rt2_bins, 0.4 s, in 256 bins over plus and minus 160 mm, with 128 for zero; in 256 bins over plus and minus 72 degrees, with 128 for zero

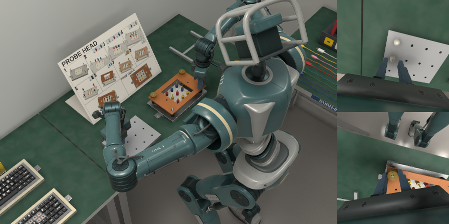R 318 -88 73, 0 0 -100, -46 89 0, 29. L 361 360 53, 0 0 -100, 0 -100 0, 28. Base. Camera -385 871 1357, 43 -45 -78, -74 -68 -1

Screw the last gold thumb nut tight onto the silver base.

0 127 128 131 128 128 128 171 128 128 130 128 128 128 190 128 128 128
